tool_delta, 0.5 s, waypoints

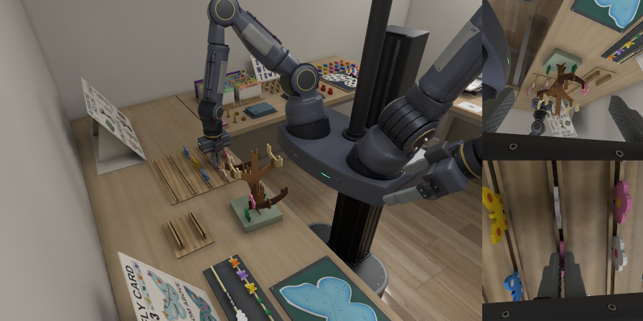R -122 694 963, 0 100 0, 87 0 49, 4. L 309 417 486, -52 73 44, -64 0 -77, 110. Base. Camera 731, -2 58 81, 100 4 0

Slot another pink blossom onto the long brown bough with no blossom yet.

R500500492500500500496 L500500500 B500500500
